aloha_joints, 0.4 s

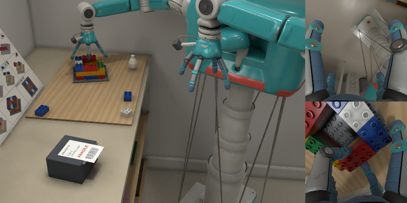R joints -48 60 43 95 -105 86 -75, 100 -707 877, 0 0 -100, -69 -72 0, 25, tips 0 -19 122, 76 0 122, 0 19 122, -80 0 121. L joints 98 26 -66 100 -80 96 5, 354 -7 1089, 0 0 -100, 0 -100 0, 126, tips 0 73 123, 73 0 123, 0 -73 123, -73 0 123. Torso joints 475. Base. Camera 1184 359 1541, -72 -47 -51, -56 83 4
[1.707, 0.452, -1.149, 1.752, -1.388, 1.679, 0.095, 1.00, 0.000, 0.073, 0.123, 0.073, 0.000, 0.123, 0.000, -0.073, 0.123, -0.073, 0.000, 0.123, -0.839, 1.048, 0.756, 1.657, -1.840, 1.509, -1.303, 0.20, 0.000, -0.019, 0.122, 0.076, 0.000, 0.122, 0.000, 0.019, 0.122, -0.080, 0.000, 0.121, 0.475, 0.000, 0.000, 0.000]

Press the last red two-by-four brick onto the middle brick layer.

[1.708, 0.449, -1.150, 1.746, -1.388, 1.679, 0.093, 1.00, 0.000, 0.073, 0.123, 0.073, 0.000, 0.123, 0.000, -0.073, 0.123, -0.073, 0.000, 0.123, -0.825, 1.044, 0.731, 1.639, -1.850, 1.492, -1.310, 0.08, 0.000, 0.008, 0.104, 0.076, 0.000, 0.122, 0.000, -0.018, 0.093, -0.083, 0.000, 0.119, 0.475, 0.000, 0.000, 0.000]
